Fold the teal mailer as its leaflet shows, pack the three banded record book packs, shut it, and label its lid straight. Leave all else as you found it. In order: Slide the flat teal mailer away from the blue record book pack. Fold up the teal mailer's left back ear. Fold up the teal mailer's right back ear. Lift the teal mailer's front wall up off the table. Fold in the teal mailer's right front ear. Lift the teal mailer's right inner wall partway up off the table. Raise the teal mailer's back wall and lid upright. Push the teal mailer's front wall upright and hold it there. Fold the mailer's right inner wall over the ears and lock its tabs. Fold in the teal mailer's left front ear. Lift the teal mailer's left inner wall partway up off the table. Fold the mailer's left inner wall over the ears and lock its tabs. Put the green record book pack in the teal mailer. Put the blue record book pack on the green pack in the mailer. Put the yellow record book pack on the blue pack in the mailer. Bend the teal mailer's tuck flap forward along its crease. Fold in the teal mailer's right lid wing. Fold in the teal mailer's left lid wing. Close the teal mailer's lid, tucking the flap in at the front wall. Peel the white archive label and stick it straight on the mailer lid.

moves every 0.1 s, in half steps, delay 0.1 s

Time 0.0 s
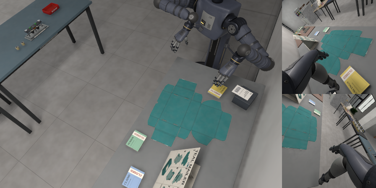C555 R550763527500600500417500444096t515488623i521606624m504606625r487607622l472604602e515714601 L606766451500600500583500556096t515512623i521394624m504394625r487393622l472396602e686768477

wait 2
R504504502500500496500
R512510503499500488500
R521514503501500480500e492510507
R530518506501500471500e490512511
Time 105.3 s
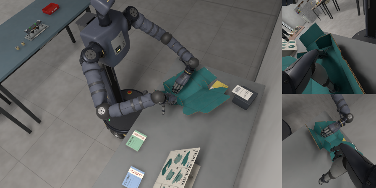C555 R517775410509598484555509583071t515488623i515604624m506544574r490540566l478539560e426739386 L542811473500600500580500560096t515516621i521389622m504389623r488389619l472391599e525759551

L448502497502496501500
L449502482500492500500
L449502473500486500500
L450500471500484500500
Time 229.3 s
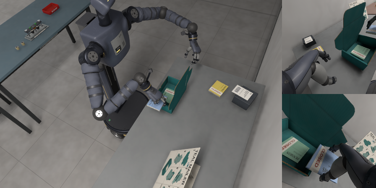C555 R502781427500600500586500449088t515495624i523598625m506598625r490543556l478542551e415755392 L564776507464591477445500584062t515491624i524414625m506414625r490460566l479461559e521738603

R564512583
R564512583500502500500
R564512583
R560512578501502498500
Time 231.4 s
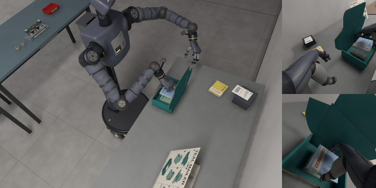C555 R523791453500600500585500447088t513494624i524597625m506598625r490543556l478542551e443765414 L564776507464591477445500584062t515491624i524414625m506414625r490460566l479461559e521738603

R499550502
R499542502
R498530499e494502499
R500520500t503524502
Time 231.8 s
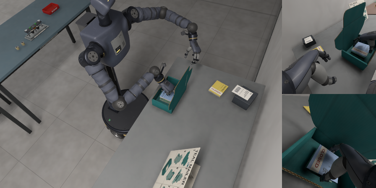C555 R523802454500600500585500447088t514494624i524597625m506598625r490543556l478542551e439768416 L564776507464591477445500584062t515491624i524414625m506414625r490460566l479461559e521738603

R500516500500500500500
R499514502t501512502i500493501m500495500
R500506500t499500500i500499500m500501500
Rt499499500i500501500m500502500
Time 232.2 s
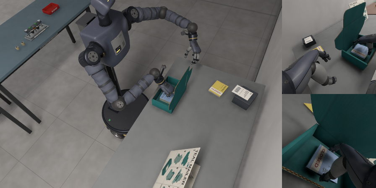C555 R523806454500600500585500447089t515494624i524598625m506598625r490543556l478542551e439768416 L564776507464591477445500584062t515491624i524414625m506414625r490460566l479461559e521738603

Rt499498500i500503500m500503500
Rt499498499i500504500m500504500
Rt500496499i500505500m500505500r500499502l500499502
Ri500504499m500504500r500496503l500498504
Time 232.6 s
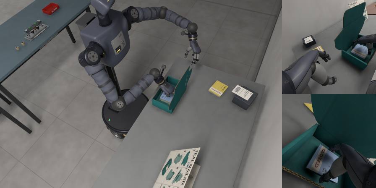C555 R523806454500600500585500447096t514491624i524602625m506602625r490543556l478542551e439768416 L564776507464591477445500584062t515491624i524414625m506414625r490460566l479461559e521738603

Rt501498500r500499505l500499503
Rr500499503l501498503
Rr500501505l501498503
Rl501499503
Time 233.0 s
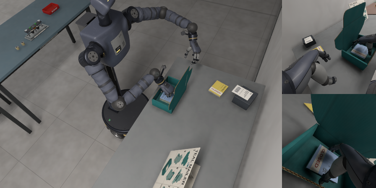C555 R523806454500600500585500447096t514488623i524605624m506606625r490541560l478540555e439768416 L564776507464591477445500584062t515491624i524414625m506414625r490460566l479461559e521738603

hold
Rr500500502l500500501
Rl500500501
Rr500499501
R500478500r500499501l500501501 L513506486504498497500t500507500i500493500m500493500
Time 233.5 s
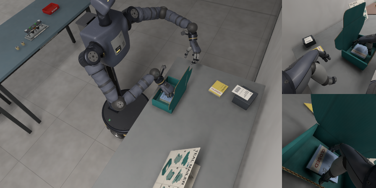C555 R523806454500600500585500447096t515488623i524605624m506606625r490541565l479538559e439768416 L564776507464591477445500584062t515491624i524414625m506414625r490460566l479461559e521738603

R500438500 L541518462509494491500
R493412496 L559526442511490486500t500507500i500494500m500494500
R481412493503498499500e511476477 L565528436512490484500t500509500i500492500m500492500
R458430486505494498500 L564528438512490484500
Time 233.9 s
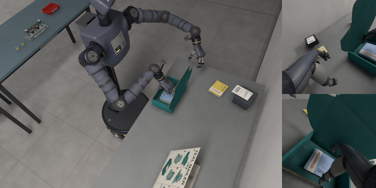C555 R522793453500600501585500447096t515488623i524606624m506606625r490540566l478539559e441766414 L573780499472594481441498581077t515499624i524407626m506407625r490460566l479461559e525742594

R428456478511488496500 L563526439512490484500t500511499i500490499m500489500e530506421
R409476471513486495500 L562526437512490484500t500506499i500494499m500494500
R405484467513486495500 L562526437513488482500t500505499i500495499m500494500
R414486458515484496500 L562528437513488482500
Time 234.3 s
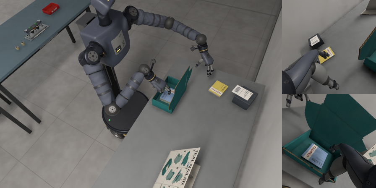C555 R506784449503600508589501455096t515488623i524606624m506606625r490540566l478539559e430764404 L587786486483598489435497576096t515510623i524396625m506396625r490460566l479461559e532744576

R425484443516484494500 L566528439511490483500
R441484429516484494500 L566530439511490483500
R459484415516484494500 L564530438513490482500
R475484405513484495500 L549522450511492486500
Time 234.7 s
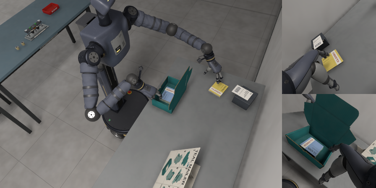C555 R491780436506598520594502466096t515488623i524606624m506606625r490540566l478539559e403756392 L602793473495600497429499571096t515512623i524394624m506394625r490460566l479461559e535744556

R486486402513486495500 L525510477
R491486404513488495500
R493484405513488495500
R494486426509490495500
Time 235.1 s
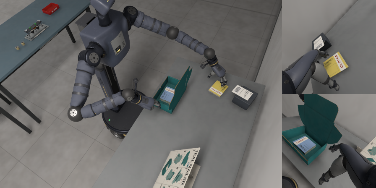C555 R488777415506595530597501476096t515488623i524606624m506606625r490540566l478539559e385739384 L607795469500600501428499569096t515512623i524394624m506394625r490460566l479461559e535741543

R496494462
R498500490503500499500
hold
R501500503500500500500
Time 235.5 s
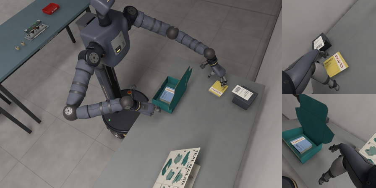C555 R488776407507594534598500479096t515488623i524606624m506606625r490540566l478539559e381733383 L607795469500600501428499569096t515512623i524394624m506394625r490460566l479461559e535741544

hold
hold
hold
R499500502
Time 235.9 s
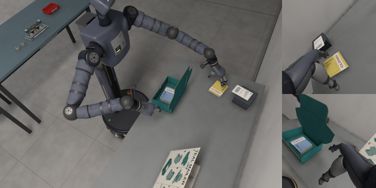C555 R488776407507594534598500479096t515488623i524606624m506606625r490540566l478539559e381734383 L607795469500600501428499569096t515512623i524394624m506394625r490460566l479461559e535741544

hold
R499502502
hold
hold
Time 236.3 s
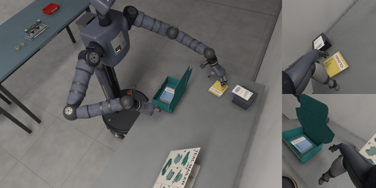C555 R488776408507594534598500479096t515488623i524606624m506606625r490540566l478539559e381734383 L607795469500600501428499569096t515512623i524394624m506394625r490460566l479461559e535741544

hold
B504500500
B514500500
B523500500
B523500503
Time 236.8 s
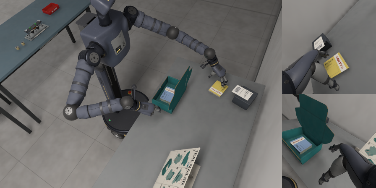C555 R489775407508594533598500479096t515488623i524606624m506606625r490540566l478539559e383734382 L608794467500600500428500569096t515512623i524394624m506394625r490460566l479461559e538741542

hold
hold
hold
hold
